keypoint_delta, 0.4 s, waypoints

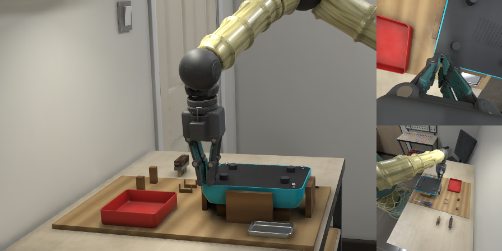R 26 375 1271, 3 100 8, 95 -1 -32, 8. Base. Camera 1339, -1 20 98, 100 4 0

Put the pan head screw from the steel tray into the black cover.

R500507500507501498492501503 B501500500
